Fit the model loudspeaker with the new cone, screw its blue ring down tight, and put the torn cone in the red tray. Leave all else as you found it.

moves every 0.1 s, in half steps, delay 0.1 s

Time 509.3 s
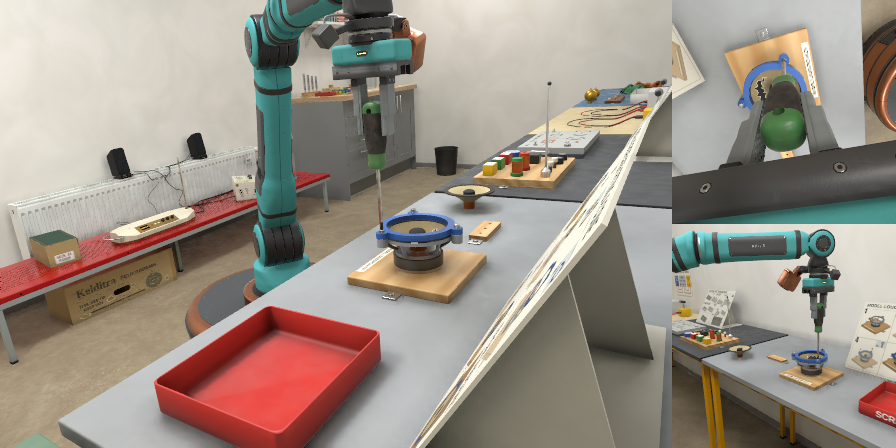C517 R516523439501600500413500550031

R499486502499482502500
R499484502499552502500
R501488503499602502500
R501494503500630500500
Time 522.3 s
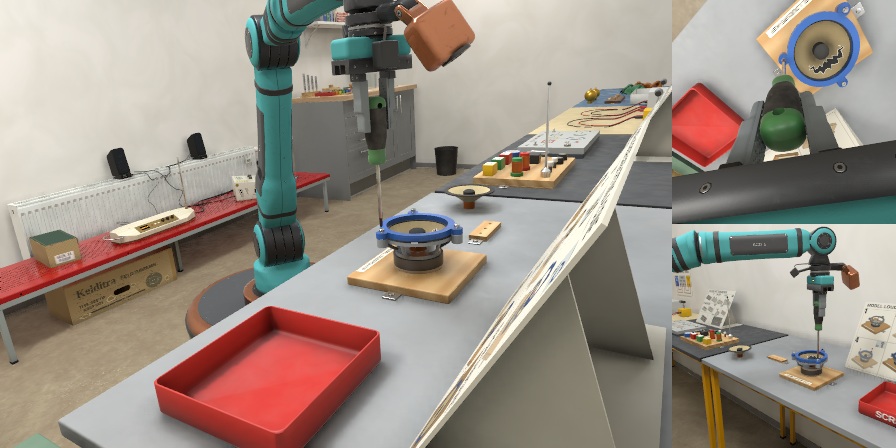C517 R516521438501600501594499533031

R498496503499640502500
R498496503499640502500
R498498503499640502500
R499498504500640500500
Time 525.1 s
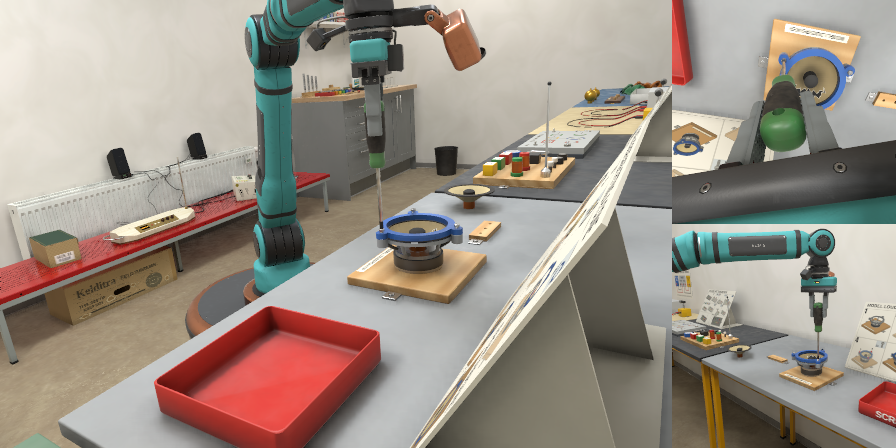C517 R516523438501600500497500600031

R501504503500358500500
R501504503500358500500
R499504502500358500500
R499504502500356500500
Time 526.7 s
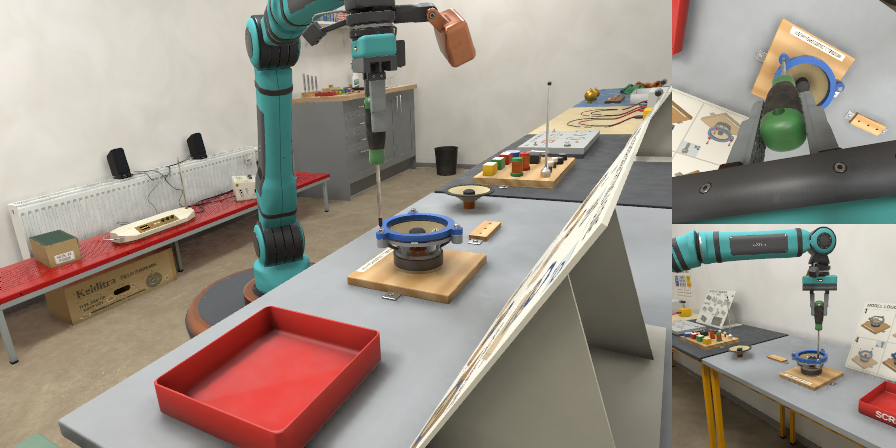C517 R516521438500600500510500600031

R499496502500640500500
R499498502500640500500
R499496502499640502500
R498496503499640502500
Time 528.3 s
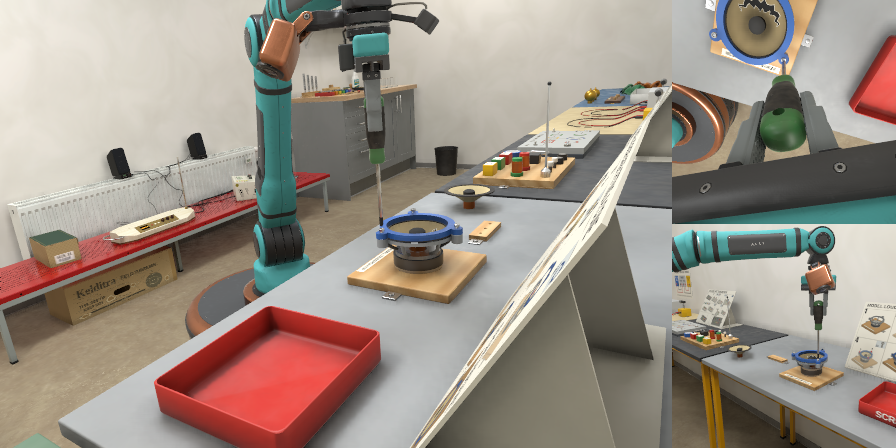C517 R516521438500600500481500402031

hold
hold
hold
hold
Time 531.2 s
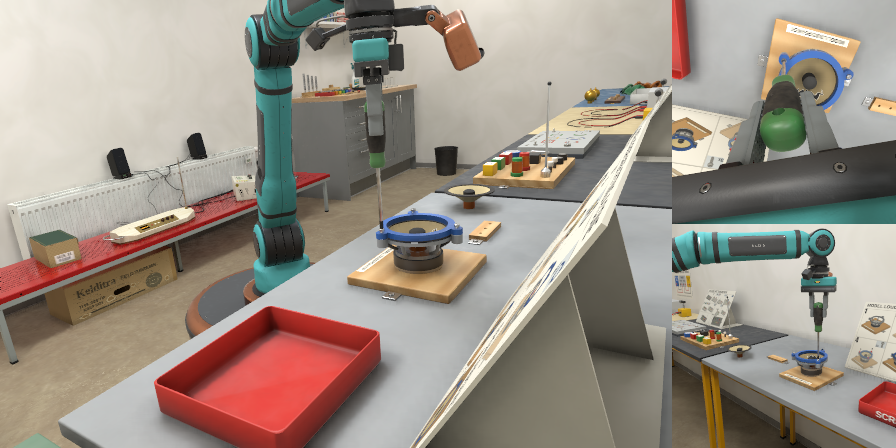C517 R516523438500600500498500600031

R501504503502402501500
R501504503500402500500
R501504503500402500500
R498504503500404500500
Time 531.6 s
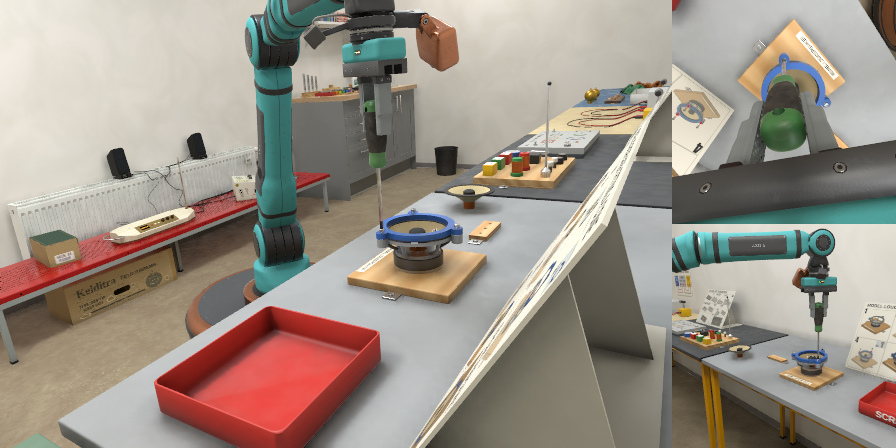C517 R516523438500600500445500584031

R499504502500404500500
R499504502500404500500
R501504503500402500500
R501504503499412502500
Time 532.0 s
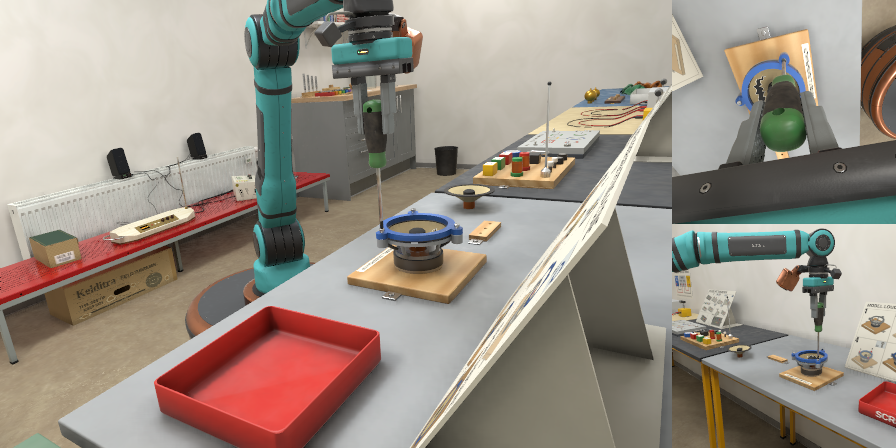C517 R516523439501600500409500542031

R501504503499440502500
hold
R499504502500490500500
hold
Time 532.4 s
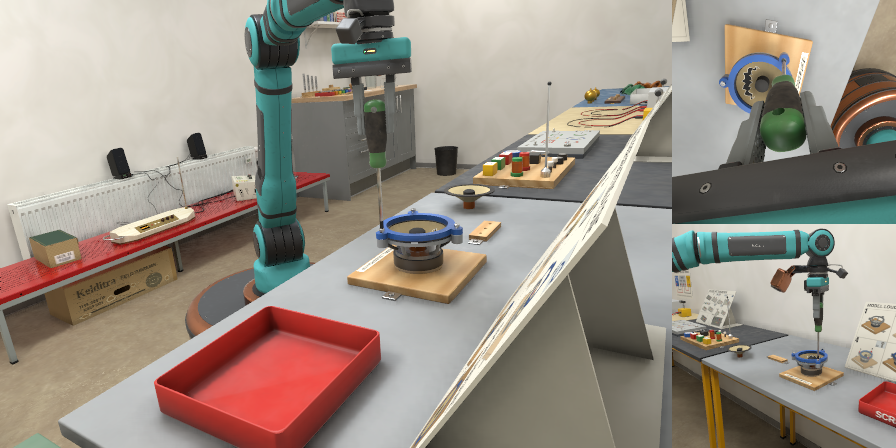C517 R516523439500600500401500517031

hold
R501500503500500500505
R501492503
R500478500502502501500
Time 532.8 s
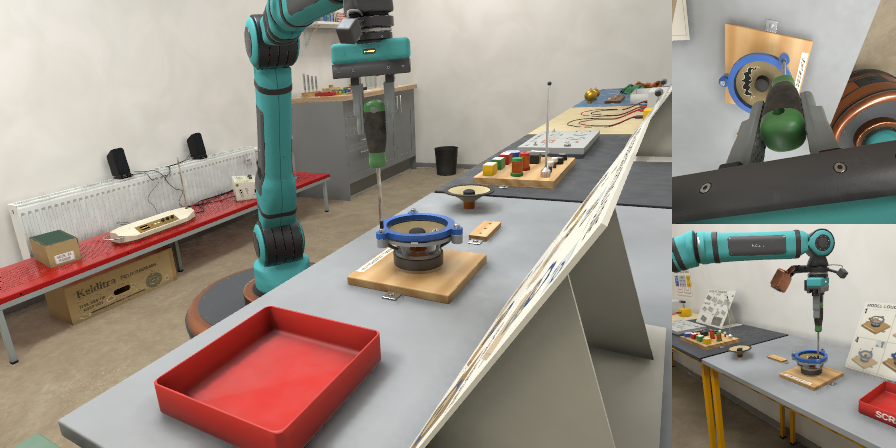C517 R516523439500600500401500517031

R499462497503506499500
R497446491506518499500
R496440481511532498500
R492446466519550493500
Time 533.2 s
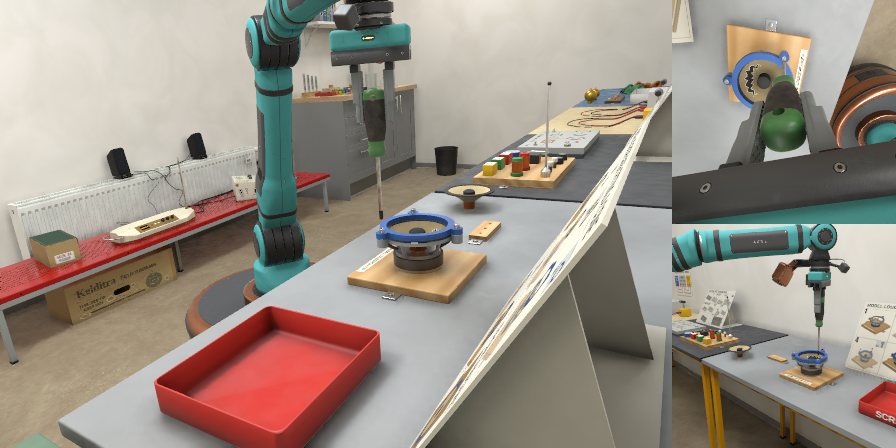C517 R516515437501600503403500525031

R486460452524564489500
R477482444527578484500
R470500440528586480500
R464524442525590476500
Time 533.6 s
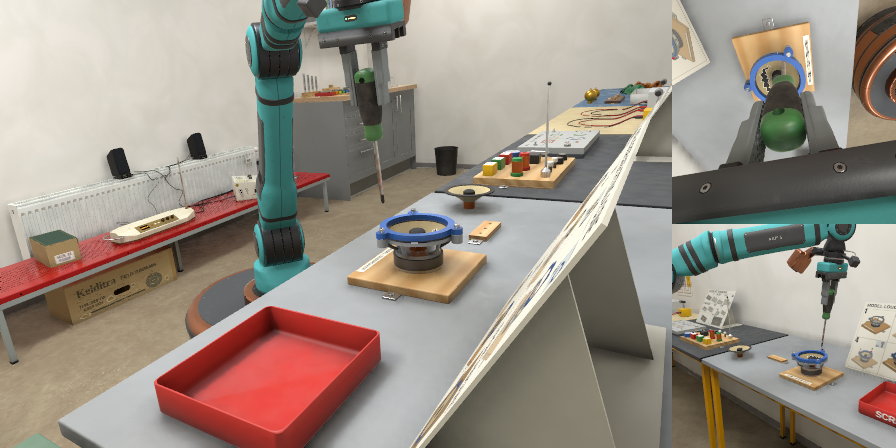C517 R513511428512598515422500562031

R460544445523590472500
R460564452520590470500
R461580457515592467500
R465590470510592463500
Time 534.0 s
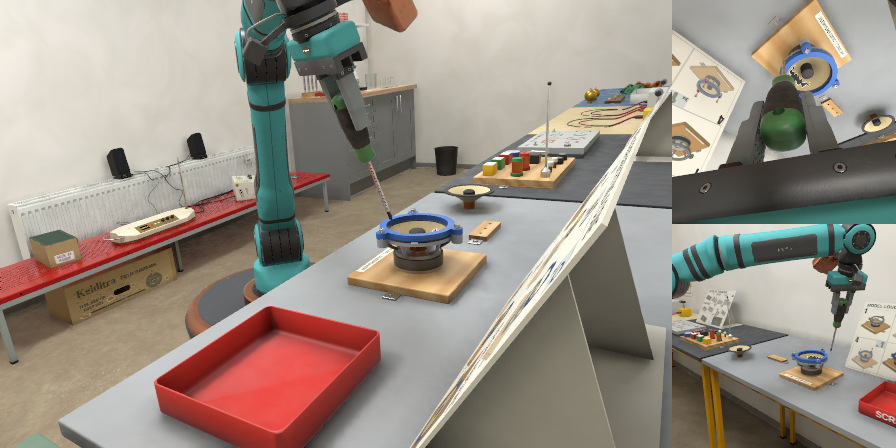C517 R506521419537592515463500593031

R469594482505592463500
R476596496500590464500
R485598505496588466500
R495598511493580471500
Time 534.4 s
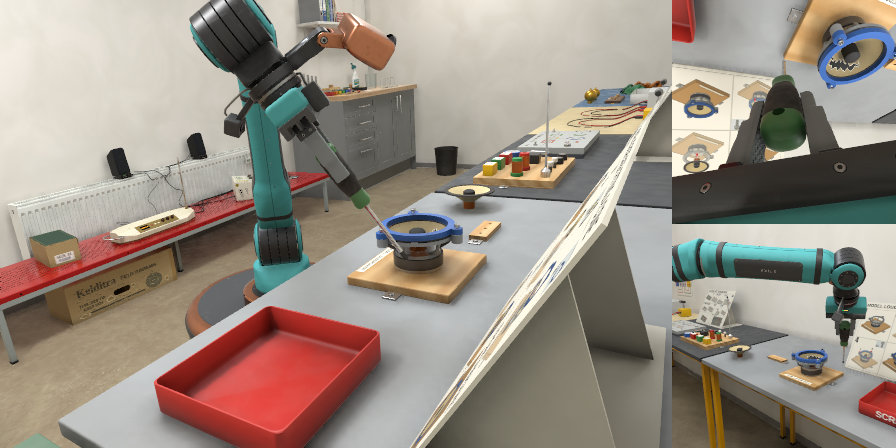C517 R502537416557582492514499599031

R502596516490572475500
R504592519490558482500
R500586522493544488500
R490580527497528498500
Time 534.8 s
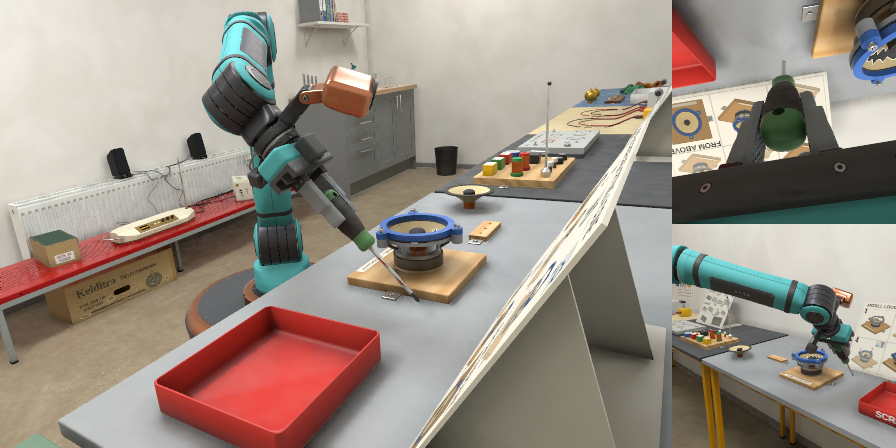C517 R502551418560574469546499589031

R479576529501518506500
R469574530505508511505
R464582529510504518500
R466582526511500519500
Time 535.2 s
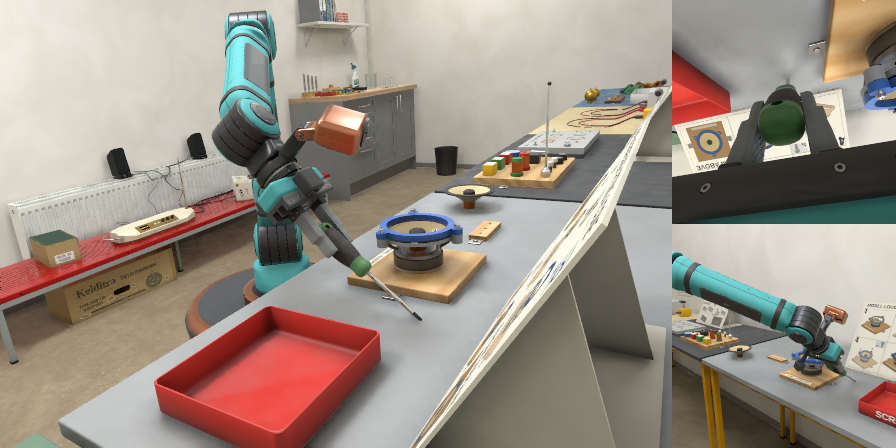C517 R498566423555575464555500583032

R469580525511500519500
R474576521511500517500
R480568516511500517500
R487548513510500514500
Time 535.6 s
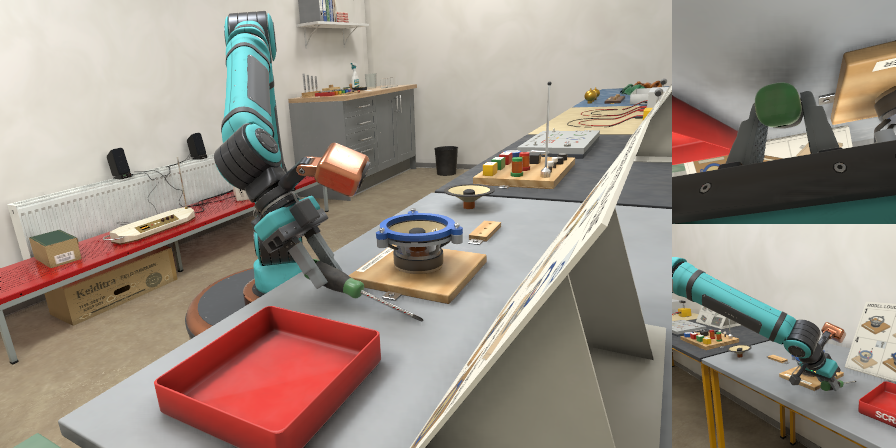C517 R494577426549581468556500583032

R492528509
R496512507503500507500
R498504503501500503510
hold
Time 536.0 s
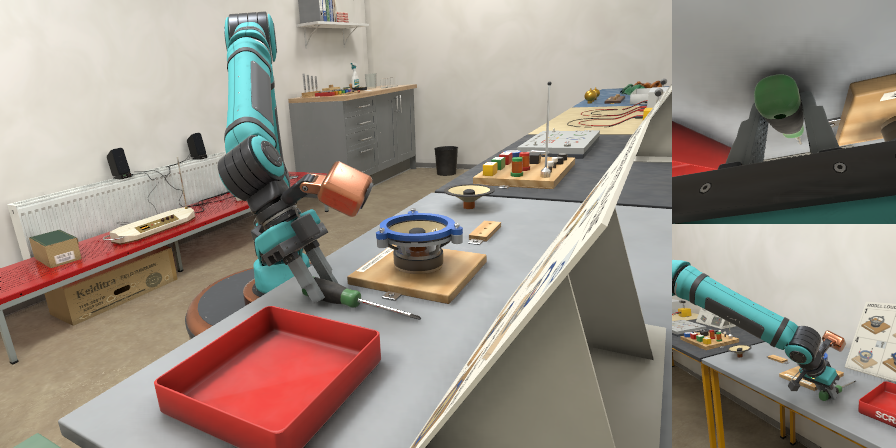C517 R492583427545584470556500583035

hold
hold
hold
hold
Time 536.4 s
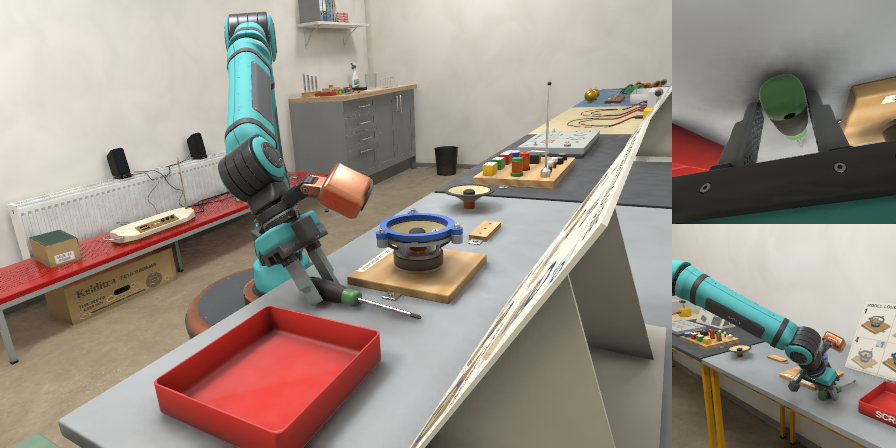C517 R492583427544585470556500583042

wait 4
R499488504
R494476508
R488452511500502500500
R485432516500504500500
R488418521500508500500
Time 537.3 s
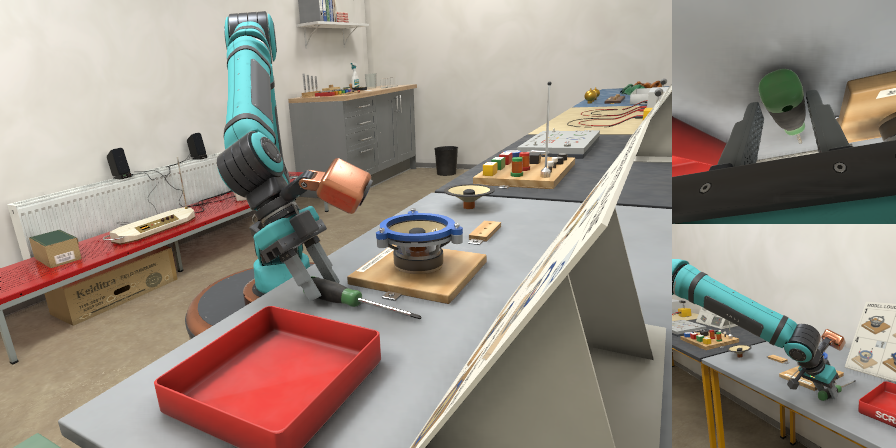C517 R491579428544585470556500583042

R500416526500510500496
R518420531500514500500
R535426535499516502496
R553430540499520502500
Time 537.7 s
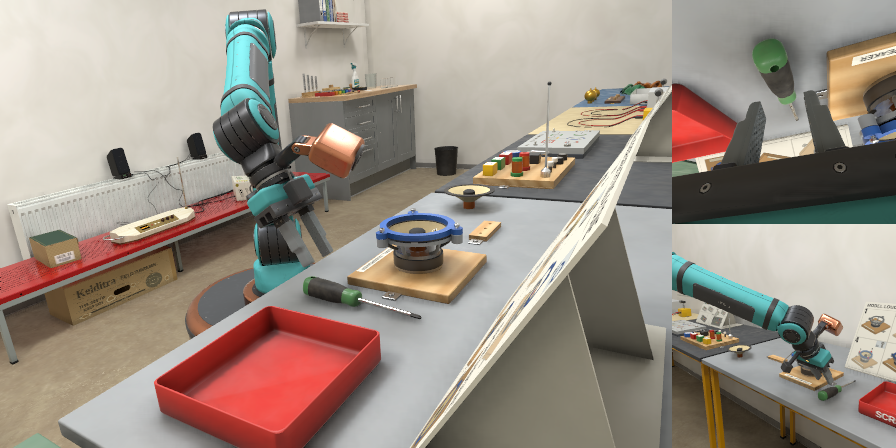C517 R492566432542585468561500579034

R568436545500522500496
R587446550500524500500
R600456556500524500500
R608462562500524500500
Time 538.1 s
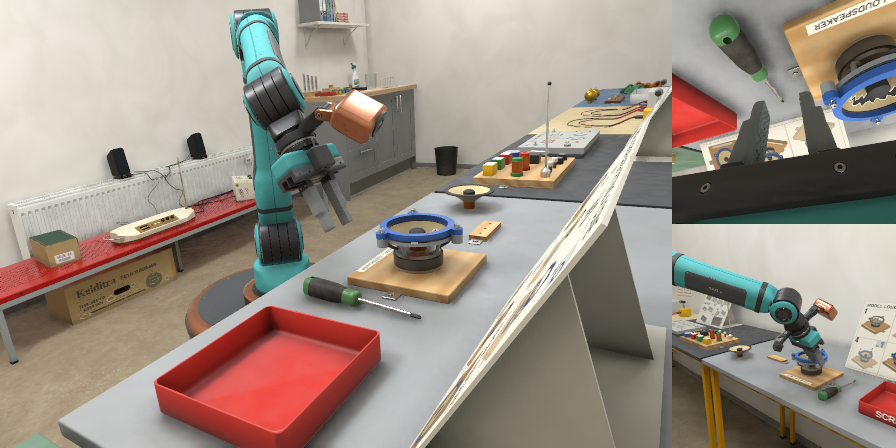C517 R503556439537585463571500571030

R613468565500524500500
R613472565500524500500
R611478561500524500500
R602490553498524499500
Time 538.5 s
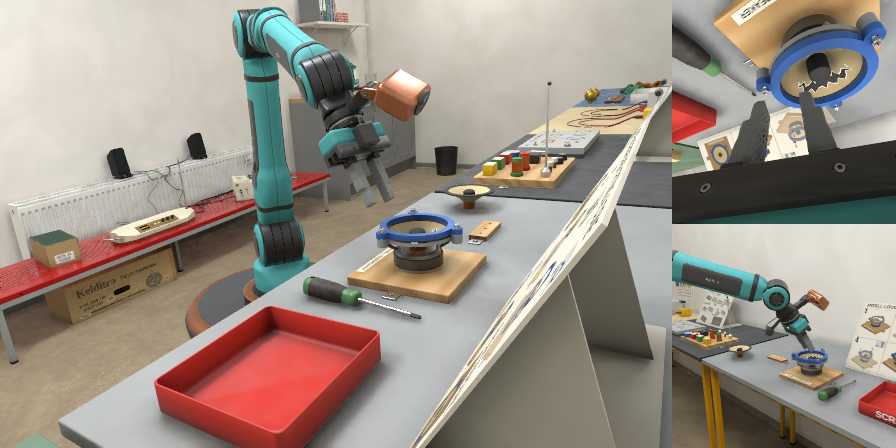C517 R522551449531585458580500560030

R591500543498522499500
R576516531499518497500
R564524519501514498500
R547524509501510498500
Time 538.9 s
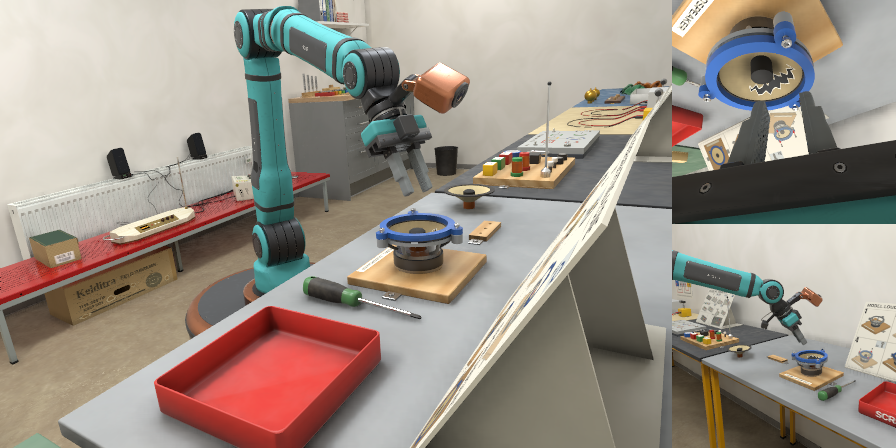C517 R535551455526585454586500550030

R533518505500508500500
hold
hold
hold
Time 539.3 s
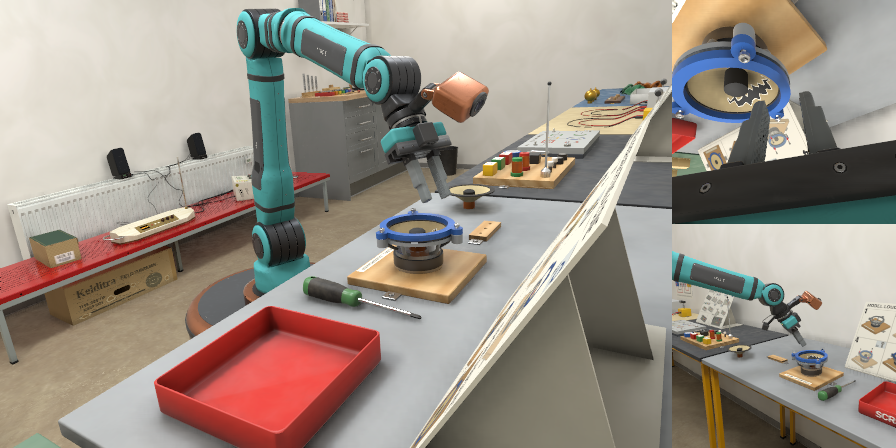C517 R542555456524585453589500545030

R499498502
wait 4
R497498501
hold
hold
hold
R501502498
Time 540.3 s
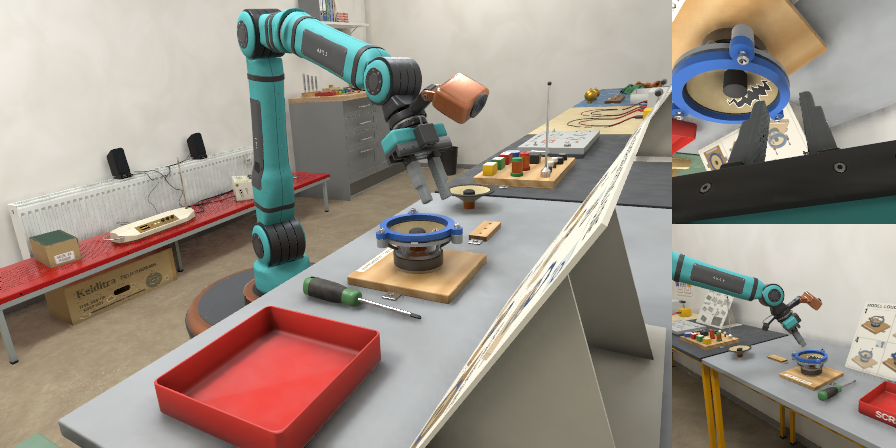C517 R542555456524585453589500545030

R502508497
R507518490
R507526486
R508530484
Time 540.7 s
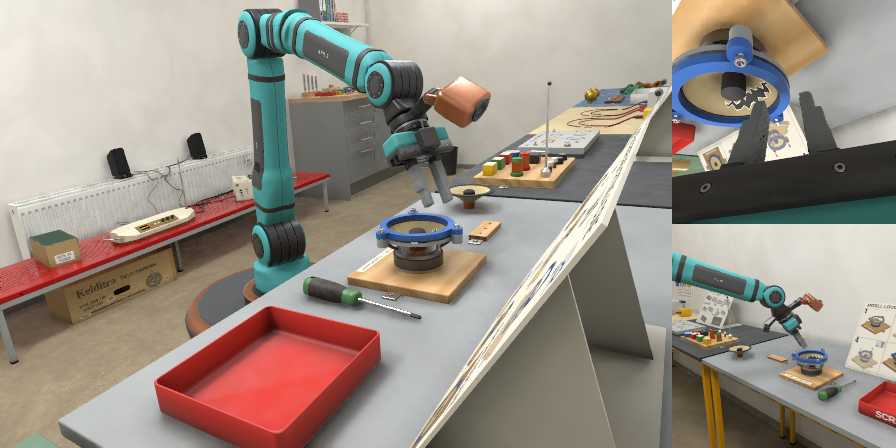C517 R543558454524585453589500546030

R508530484
R507522490
R504512493
hold
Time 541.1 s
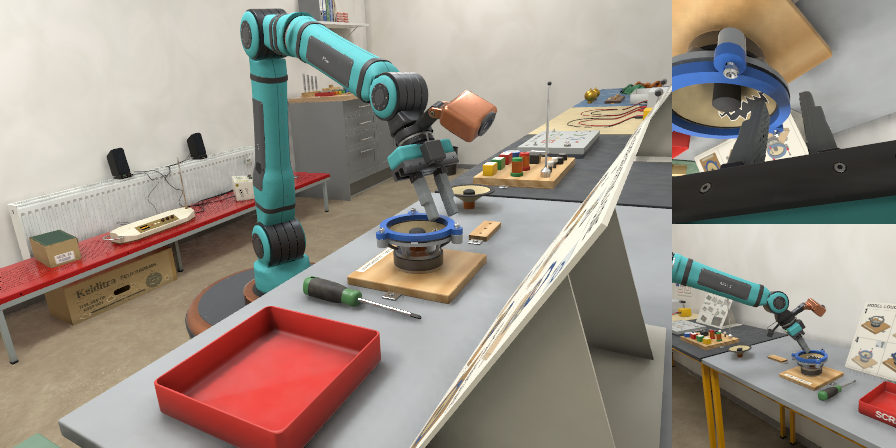C517 R544563452524585453589500545030

hold
R499498502500500500470
hold
hold
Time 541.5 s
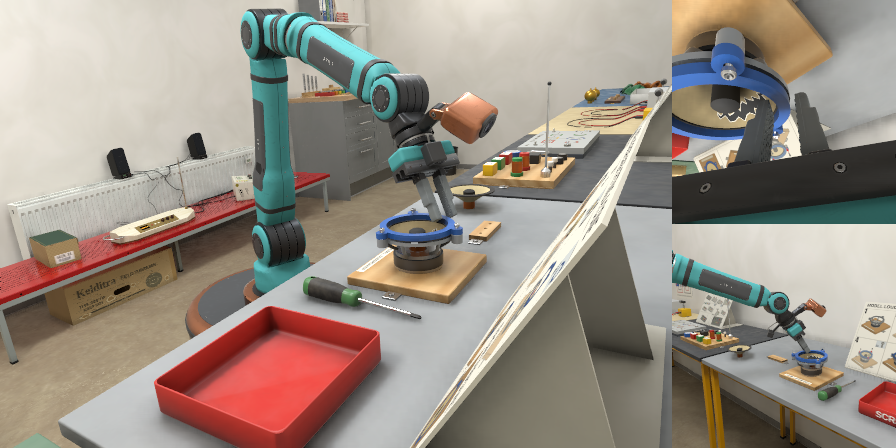C517 R544563452524585453589500546011

hold
hold
R499496502
R499492502
